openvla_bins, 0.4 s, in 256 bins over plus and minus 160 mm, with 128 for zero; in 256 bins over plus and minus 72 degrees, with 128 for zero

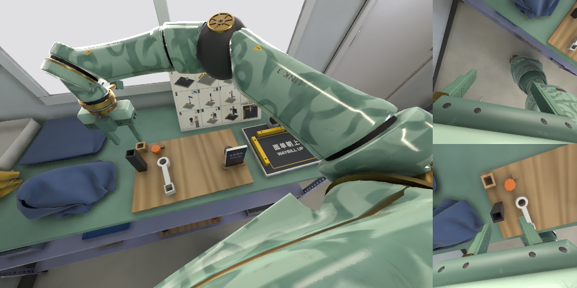R -274 -16 446, 0 62 79, 98 -16 12, 56. L -410 190 85, 0 61 79, 86 -40 31, 110. Base. Head -30 52. Camera 529, 0 -61 -79

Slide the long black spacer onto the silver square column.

115 146 142 128 126 125 130 128 128 128 128 128 128 255 128 128 128 128 128
